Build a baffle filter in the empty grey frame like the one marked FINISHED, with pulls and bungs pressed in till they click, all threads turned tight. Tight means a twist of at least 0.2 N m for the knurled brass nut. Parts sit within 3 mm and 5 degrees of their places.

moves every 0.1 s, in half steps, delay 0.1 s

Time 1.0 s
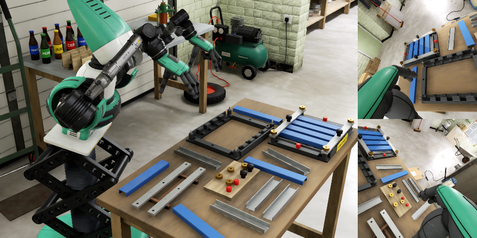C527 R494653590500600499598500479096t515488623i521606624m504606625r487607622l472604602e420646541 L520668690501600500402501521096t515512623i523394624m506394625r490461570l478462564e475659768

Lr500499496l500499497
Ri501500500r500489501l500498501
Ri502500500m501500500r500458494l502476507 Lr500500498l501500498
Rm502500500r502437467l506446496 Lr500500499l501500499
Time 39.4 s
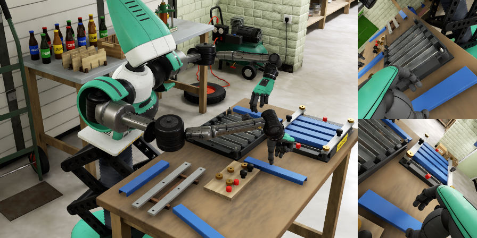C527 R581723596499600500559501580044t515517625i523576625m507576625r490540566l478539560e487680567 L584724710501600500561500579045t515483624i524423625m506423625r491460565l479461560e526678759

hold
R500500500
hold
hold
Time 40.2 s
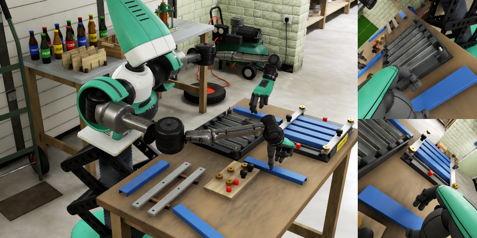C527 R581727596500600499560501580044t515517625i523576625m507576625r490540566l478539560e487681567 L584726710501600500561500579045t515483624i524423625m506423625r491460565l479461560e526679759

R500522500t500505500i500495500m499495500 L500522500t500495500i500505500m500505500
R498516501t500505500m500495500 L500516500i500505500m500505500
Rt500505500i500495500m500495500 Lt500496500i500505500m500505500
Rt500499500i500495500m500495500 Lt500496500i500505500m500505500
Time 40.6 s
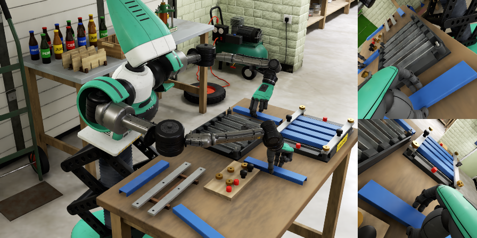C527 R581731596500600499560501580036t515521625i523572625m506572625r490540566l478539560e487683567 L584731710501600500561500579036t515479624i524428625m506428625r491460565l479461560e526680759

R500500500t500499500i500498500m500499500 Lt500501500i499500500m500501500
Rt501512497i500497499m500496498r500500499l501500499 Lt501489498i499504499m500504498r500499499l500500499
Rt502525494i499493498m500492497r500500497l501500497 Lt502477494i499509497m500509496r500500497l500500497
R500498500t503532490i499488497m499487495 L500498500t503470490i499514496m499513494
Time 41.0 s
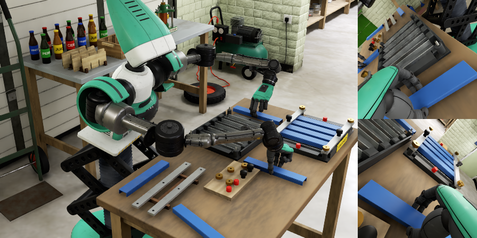C527 R581732596500600499560501580033t515521624i523569625m506569625r490540566l479539560e487683567 L584731710501600500561500579033t515478624i523430625m506430625r491460565l479461559e526680759

R500488500i499486497r500500497l501500497 L498486501t502472491m499513495r499500497l501500497
R498474501i499485496m499485494r500500497l501500497 L500470500t502472491i498515496m499515495r500500497
R496450502r500500497 L500444500r500500497l501499498
R493430508i498485496r500500497l500500498e501464493 L497420499498502501500r500500497l500500498
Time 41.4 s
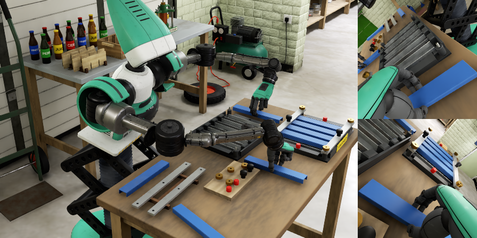C527 R581729596500600499560501580030t515525624i524570625m506570625r490540562l479539556e487683567 L584728710501600500561500579030t515476624i524431625m506431625r490460561l479461556e526679759

R481428533m500485495r500500497l500500498e494462485 L487408489
R468440560e486472478 L474408475500502500500m500514495r500499498l500500498
R457466577501502502500r500501498l500501498e483486477 L451434454e493482508
R452486586e486492482 L434468435501502502500
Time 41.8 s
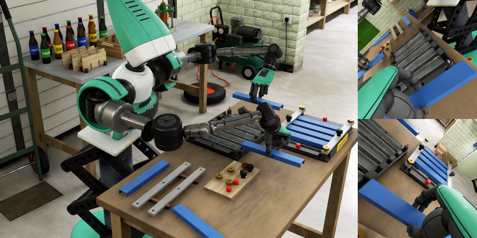C527 R577716603500600499560501580030t515524624i524570625m506570625r490540559l479539553e485676563 L581710707501600499562500578030t515476624i524431625m506431625r490460558l479461553e526676759

R449496592e488494486 L431492432501502502500r499499499l500499499
R449498592500502500500r499501499l500501499e494494492 L437504440501502502500
R449498592e500492500 L457512461
R449498592e503488505 L478516480r500499499l500499499
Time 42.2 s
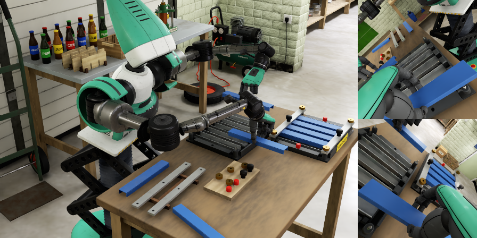C527 R567714622500600499561501579030t515524624i524570625m506570625r490541557l479540552e483674560 L567706694500600501563499577030t515476624i524431625m507431625r490459557l479460552e524675761

R449500592500502500500r500501499l500501500e508488511 L492512493
R451498591e514486518
R449500592e517486523
R450504590503502501500e518488526
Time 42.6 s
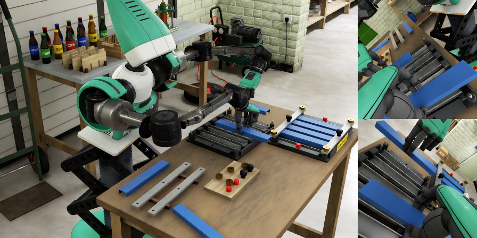C527 R556714642500600498562501578030t515524624i524570625m506569625r490542556l478542551e485671563 L565709691500600500563500577030t515476624i524431625m507431625r490458556l478459551e523675762

R458516574
R469530557
R483534532500500500500
R492526511
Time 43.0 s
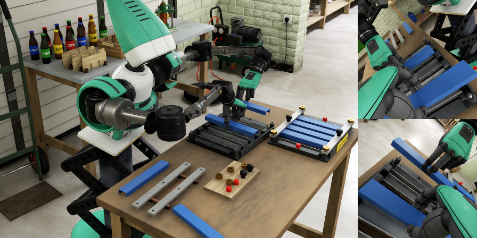C527 R547718658500600499563501578030t515524624i524570625m506569625r490542556l478542551e488670568 L565709691500600500563500577030t515476624i524431625m507431625r490458556l478459551e523675762

R497512499
R499504498
hold
hold
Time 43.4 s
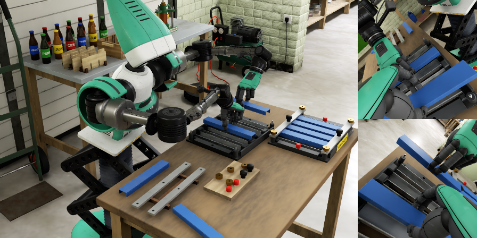C527 R546722660500600499563501578030t515524624i524570625m506569625r490542556l478542551e489672569 L565709691500600500563500577030t515476624i524431625m507431625r490458556l478459551e523675762

R502502499498500496500
R501508497496500493500
R499510498
R498510501499500498500
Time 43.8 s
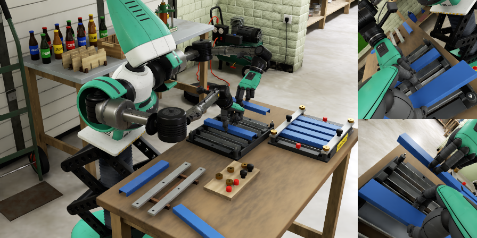C527 R546723659502600498563500578030t515524624i524570625m506569625r490542556l478542551e489672569 L565709691500600500563500577030t515476624i524431625m507431625r490458556l478459551e523675762

R497508504
R496504505
R496504502501500502500
R499508498505500504500t501522493i499489497m500489496r500501500
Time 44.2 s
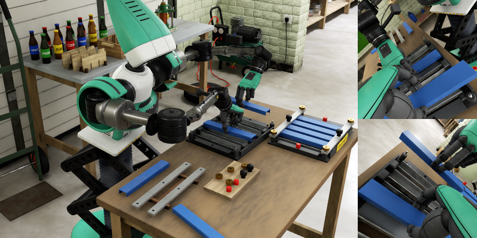C527 R546725660503600497563500578030t515524624i524570625m506569625r490542556l478542551e489673569 L565709691500600500563500577030t515476624i524431625m507431625r490458556l478459551e523675762

R499510498505500504500t500508498i500496499m500496499r500501500
R500506500502500504500t500499500i500501500m500501500r500499500
R500504500m499500500r500499500
Rt500501500i500499500m500499500
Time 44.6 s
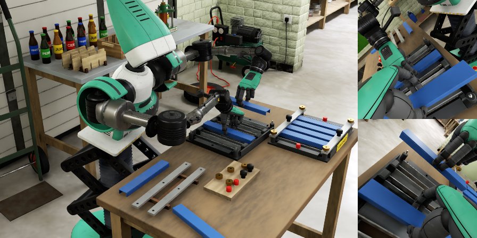C527 R546727660500600500563500578033t515523624i524570625m507570626r490543556l478542551e489675568 L565709691500600500563500577030t515476624i524431625m507431625r490458556l478459551e523675762

Rt500504500r500498510l501497508
Rt501515497i499494499m500493498r500499508l501498507
Rt502525493i499489497m499489496r500500503l501499503
Rt502525492i499488497m499488495r500500497l501500498
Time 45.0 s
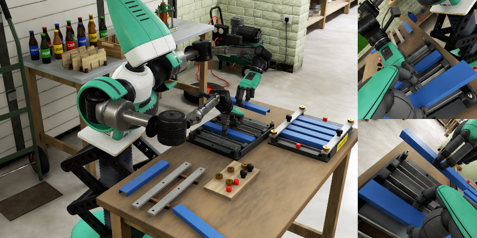C527 R546727660500600500563500578032t515524624i524570625m506570626r490540564l479539558e489675569 L565709691500600500563500577030t515476624i524431625m507431625r490458556l478459551e523675762

Rt501512497i499494499m500494498r500500499l500500499
R499498498t500499500i500501500m501500500r500500502l500500501
Rt500498500m500501500r500500502
Rt500498500i500502500m500502500
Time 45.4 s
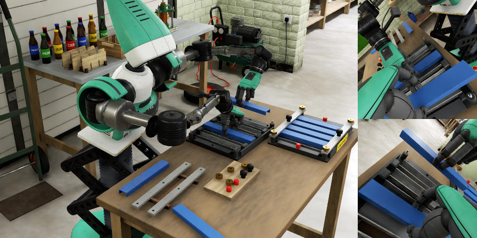C527 R546727660500600500563500578032t515523624i524571625m506571626r490540563l479539556e489675568 L565709691500600500563500577030t515476624i524431625m507431625r490458556l478459551e523675762

Rt500498500i500502500m500502500
Rt500498500i500502500m500502500
Rt500498500m500502500
Rm500501500r500500501l500500501
Rr500500502l500500502
Rm500499500
R498492501 L497500495
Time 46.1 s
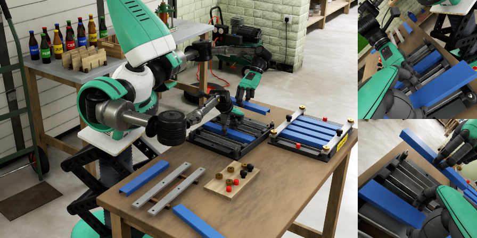C527 R546727660500600500563500578040t515520624i524574625m506574626r490540565l479539559e489675568 L565709691500600500563500577030t515476624i524431625m507431625r490458556l478459551e523675762

R497480499 L494504489
R495466487t500498500i500502500m500503500e492478489 L488508477
R490454464500502500500 L481514463
R484458439 L473522449
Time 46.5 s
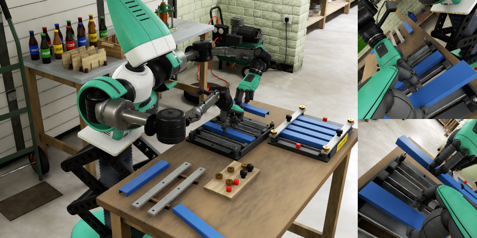C527 R545720656500600500564500577042t514518624i524575625m506576626r490540566l479539559e487671565 L563711686500600500563500577030t515476624i524431625m507431625r490458556l478459551e524675761

R477478413500504500500 L467528436499500498500
R473492397 L467530436
R473498392501504502500e427502430 L471528445
R472500395501506502500e425500438 L481524463
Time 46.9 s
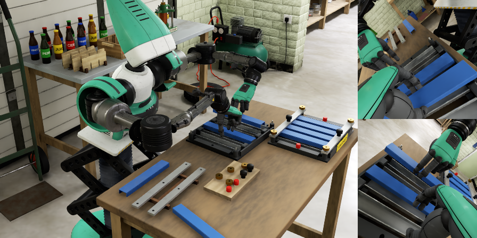C527 R540717638501600500565500576043t514518624i524576625m506577626r490540566l479539559e477671554 L557717675501600500563499577030t515476624i524431625m507431625r490458556l478459551e527677759

R472500395e422504446 L491520482t502471490i499513497m499514495r500499499
R474498394498504501500 L496514493
R474498394498504501500
R472500395498504501500
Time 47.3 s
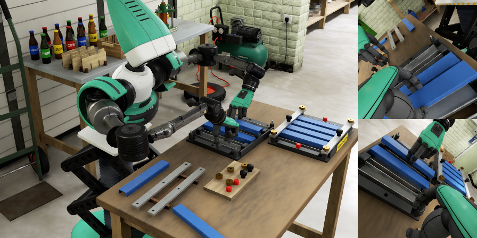C527 R534717615500600500568500573043t514518624i524576625m506577626r490540566l479539559e460672541 L555721671500600500563500577030t515476624i524431625m506431625r490457556l478459551e528679757

R471500393500506500500
R472500395501506502500e421502478
R474500394499504503500e429498485 L498498501
R474498394498504501500e434500490
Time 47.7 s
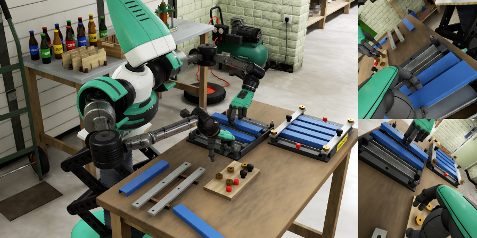C527 R528717592500600500571500571043t514518624i524576625m506577626r490540566l479539559e441674535 L555721671501600500563500577030t515476624i524431625m506431625r490457556l478459551e528679757

R472500395500504500500e438502494
R472500395500504500500
R474498394498506501500
R472500395498506501500
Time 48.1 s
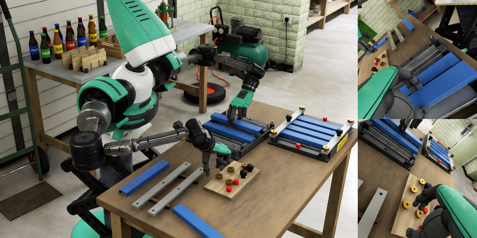C527 R522717569500600500573500568043t514518624i524576625m506577626r490540566l479539559e427675533 L555721671501600500563500577030t515476624i524431625m506431625r490457556l478459551e528679757

R472500395500504500500
R474500394500504500500
R474500394499506503500
R472500395e483494502
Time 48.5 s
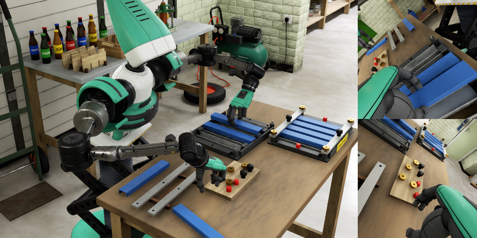C527 R516717546500600500575500566043t514518624i524576625m506577626r490540566l479539559e419675534 L555721671501600500563500577030t515476624i524431625m506431625r490457556l478459551e528679757

R472500395498504501500
R475508405498504501500
R478526419500504500500
R485534445
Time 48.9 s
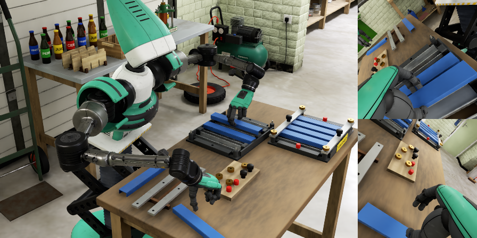C527 R510720523499600501578500563043t514518624i524576625m506577626r490540566l479539559e417675534 L555721671501600500563500577030t515476624i524431625m506431625r490457556l478459551e528679757

R493532474498502501500
R500522496
R501508502
hold
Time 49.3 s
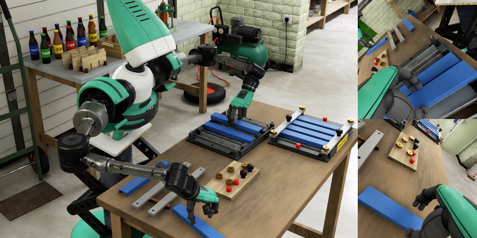C527 R509725519499600500578501562043t514518624i524576625m506577626r490540566l479539559e417676534 L555721671501600500563500577030t515476624i524431625m506431625r490457556l478459551e528679757

hold
R500508500 L502504499497500499500
R500518500 L502508499495500498500
R500524500 L500512500496500497500
R500526500t501503500i500497500m500496500 L498512501
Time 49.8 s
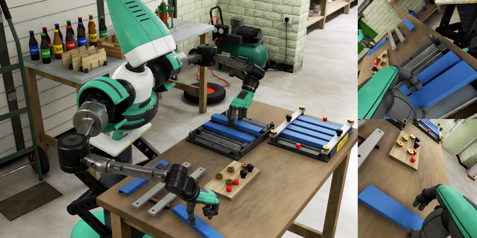C527 R509727519499600500578501562043t514518624i524576625m506577626r490540566l479539559e417677534 L555722670501600498563501577030t515476624i524431625m506431625r490457556l478459551e528679757

R500522500t501505500i500495500m500494500 L496506502499500498500
R498516501t500505500i500495500m500494500 L496502505
Rt500504500i500495500m500494500 L497502504502500504500
Rt500499500i500499500m500499500 L500506500504500507500t502478494i499511497m499511496
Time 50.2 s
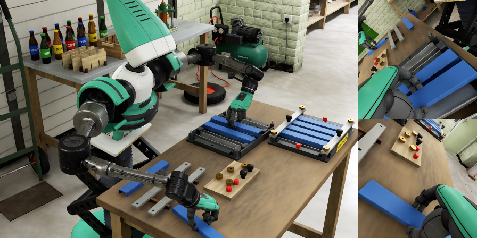C527 R509731519499600500578501562035t515522624i524572625m506571626r490540566l479539559e418678534 L555724671503600497563501577030t515476624i524431625m506431625r490457556l478459551e527679758

R500500500t501511498i499495499m500495498r500500499l500500499 L501508497t501493498i500504499m500504499
Rt502523494i499490497m499490496r500500497l500500497 L500506500503500501500t500501500i500499500m501500500
Rt503530490i498486496m499486494l501500497 L500502500
Rr500500497 Lt500499500m500501500
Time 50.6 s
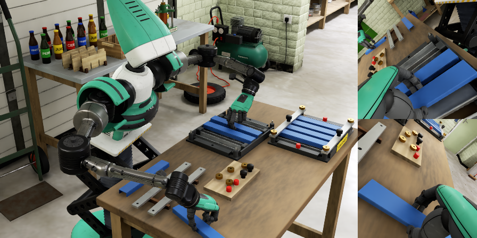C527 R509732519499600500578501562031t515523624i524570625m506570625r490540564l478539558e417678534 L555725671499600499563501578033t515477624i524430625m506430626r490457556l478459551e528680757

Rt503529490i498485496m500485494r500500497l501501498 Lt501491499i499504499m499504499r500503510l501502508
Ri499485496m500485495l500500498 Lt502481496i499509498m499509497r500502508l501502506
Rr500500497l500500498 Lt503471491i498514496m499514494r500500503l500500502
Rl500500498 Li498515496m500515494r500500497l500500498
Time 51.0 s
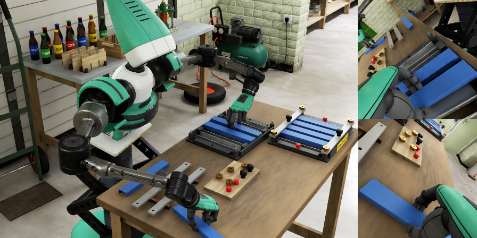C527 R509732519499600500578501562030t515524624i524569625m506569625r490540560l479540554e417678534 L555725671499600499563501577031t515476624i524430625m506430626r490459563l479461557e528680757

Rr500501497l500501498 Lt502474492i498513497m500514495r500500497l501499498
Lt502476493m500512496r500500497l501499498
Lt501479494i499510498m499511497l500499498
Rt502529490r499501499l500501499 L498496501t501484496i499508499m499508498r500499497l500500498
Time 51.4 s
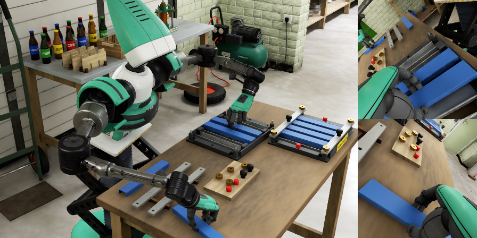C527 R509732519499600500578501562030t515524624i524569625m507569625r491541557l479541552e417678534 L555725671499600500563501577031t515476624i524430625m507430625r490459559l479459554e528680757

Lt500488497i499506499m500506498l500500498
Lt500491498i500505499m500505498l500499498
Rr500501499 Lt500494499i500504499m500504499r499499499
Lt500494499i500503499r499499500l500500501
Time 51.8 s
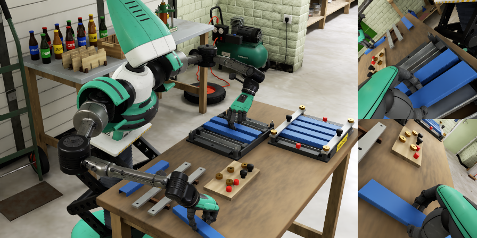C527 R509732519499600500578501562030t515524624i524569625m507569625r490542557l478541551e417678534 L555725671500600500563501577032t515476624i524430626m506430626r490458557l478459552e528680757

R500492500 Lt500497500i500501500m500502500l500500501
R500482500 Lt500499500i499500500m500500499r501501500
R501462502 Lt500500499i500499500m500499500
R500438504 Lt500501500i500498500m500498500l500500499
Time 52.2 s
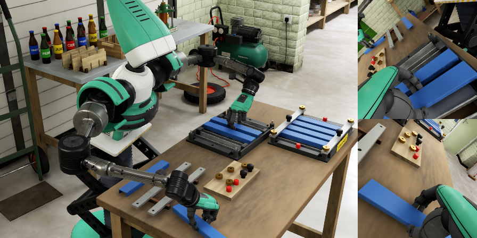C527 R509730519499600500578501562030t515524624i524569625m507569625r490542556l478541551e417678534 L555725671499600500563501578034t515478625i524429626m506429626r490458557l478458552e528680757

R504426525 L500492500t500502500i500498500m500498500
R511432555500498500500e494480501 L500482500t500502500i500497500m500497500
R518454581500494500500 L501466502500496500500t500504500i500495500m500496500r500501502l500500501
R521478597500494500500 L501452502500490500500i500497500r499501506l501503503
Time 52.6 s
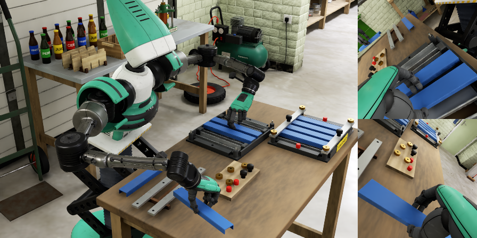C527 R511715527499600499578501563030t515524624i524569625m507569625r490542556l478541551e417674534 L555722671499600499563501578039t514480624i524426626m506426626r491459557l478458551e528679757

R521496604502496499500 L500456500500482500500l500501504
R521498604502496499500 L502468499500470500500l500501503
R523498603500494500500 L503478501500464500500r500500502l500500502
R523498605500494500500 L503482501500462500500r500500502l501500502
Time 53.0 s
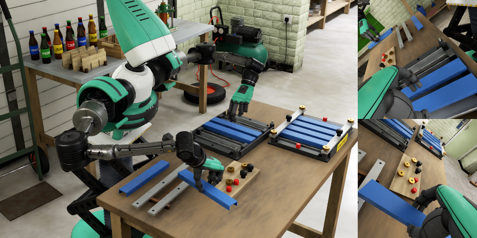C527 R515714547499600500575501566030t515524624i524569625m507569625r490542556l478541551e417674534 L555715671500600500552501586044t514483624i524424626m506424626r490460562l478460555e526677759

R522498606502496499500e530494498 L504484503500462500500r500500502
R522498606502496499500 L505484502500462500500r500500502l500500502
R523498603500496500500 L505484502500462500500r500500502l500500502
R523498603500494500500 L507486501500462500500
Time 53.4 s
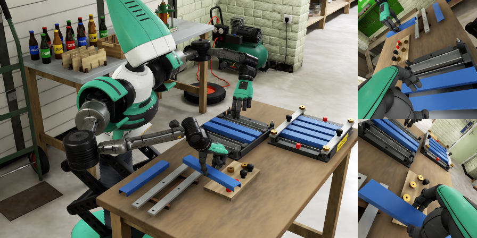C527 R521714573499600499573501569030t515524624i524569625m507569625r490542556l478541551e427674533 L556711671499600500522501598044t514483624i524424626m506424626r490460565l478460558e520674764

R521498604 L510488502500462500500
R522498606502496499500e565492509 L513488502500462500500
R522498606502494499500e569488511 L513488502500464500500l501501501
R521498604499494498500e575490517 L513490502500464500500
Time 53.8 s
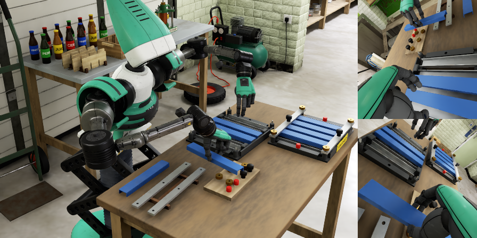C527 R525714592499600499571501571030t515524624i524569625m507569625r490542556l478541551e438673534 L558708671499600499497501600044t514483624i524424626m506424626r490460566l478460559e517673766

R521500604499496498500e577494523 L514494502500462500500
R523498603502496499500e581490530 L516494501501462497500
R523500603502496499500 L514498502501462497500
R523498603500496500500 L515498503500462500500
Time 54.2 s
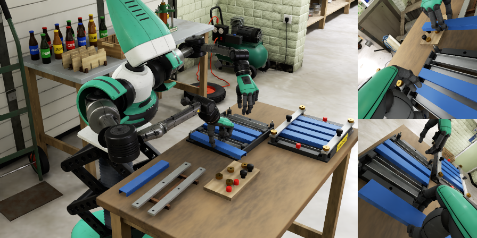C527 R530714615500600499568501573030t515524624i524569625m507569625r490542556l478541551e455671539 L561707672500600499469500595044t514483624i524424626m506424626r490460566l479461560e515672767

R521498604500494500500 L515498503500462500500
R521500604e577488557 L515500503500462500500
R518510594501496497500e565492556 L514502502500462500500
R516524578501496497500t504529490e553504549 L516502501500462500500
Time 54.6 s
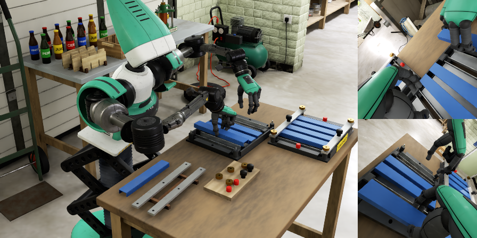C527 R535714638499600499565501576030t515524624i524569625m507569625r490542556l478541551e473669550 L565707672500600499443500582044t514483624i524424626m506424626r490460566l479461560e515672768

R511534551e534512534 L516502501502462499500
R505532522500498500500 L514502502502462499500
R502520504 L512504501500466500500
L510508502500468500500
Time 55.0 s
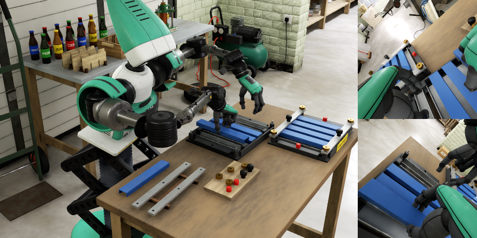C527 R538720650500600499564501577030t516524624i524569625m507569625r490542556l478541551e481670558 L568707673500600499422500563044t514483624i524424626m506424626r490460566l479461560e517672766

L507508501502474499500
L504508500502484499500
L502508499500492500500
L500504500500496500500
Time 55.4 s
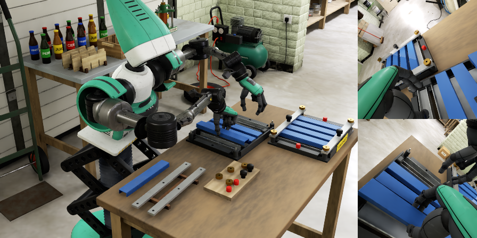C527 R538722650500600499563501577030t516524624i524569625m507569625r490542556l478541551e481671558 L570709673500600500412500547044t514483624i524424626m506424626r490460566l479461560e520674764

hold
hold
R500504500498498496500 L497498499
R500510500497496495500
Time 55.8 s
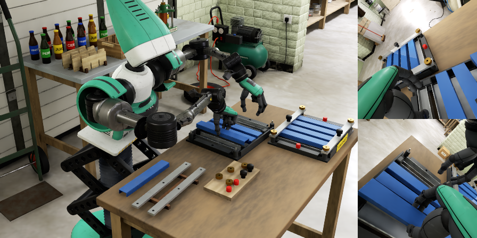C527 R538722650500600499563501577030t516524624i524569625m507569625r490542556l478541551e481671558 L570710673500600500411500545044t514483624i524424626m506424626r490460566l479461560e520674764

R500512500497498495500
R500510500
R496506502
R495502503
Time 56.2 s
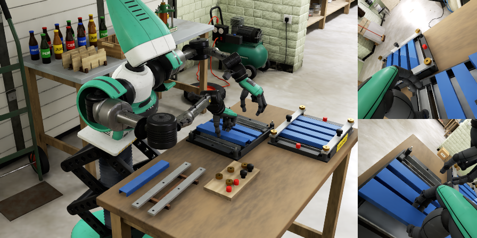C527 R538724650503600497562500578030t516524624i524569625m507569625r490542556l478541551e481672558 L570710673500600500411500545044t514483624i524424626m506424626r490460566l479461560e520674764

R496502502504500503500
R500506500505500506500t501522493i498489497m499489496
R502508499t500508499i499496500m500496499 L500500500
R500506500501500502500t501500500i501500500m501500500
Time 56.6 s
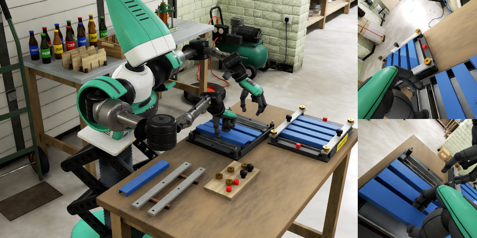C527 R538725650501600499562500578030t516524624i524569625m506569625r490542556l478541551e481673558 L570710673500600500411500545044t514483624i524424626m506424626r490460566l479461560e520674764

Ri501500500m501500500
Rt500501500
Rm499499500
Rt499504499i499498499m499498499r500498510l501498508
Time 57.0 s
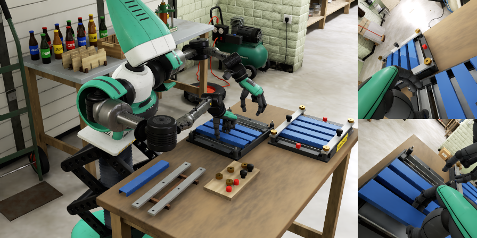C527 R538726650500600500562500578034t516522625i525571626m507570626r490542556l478541551e481674558 L570710673500600500411500545044t514483624i524424626m506424626r490460566l479461560e520674764

Rt500506499i499497499m499497499r500500504l500499504
Rt500502500i500499500m500499500r500500499l500500499
Rt501499500i501501500m501501500r500499495l500501497
R499498498t501498500i501502500m501502500r500501496
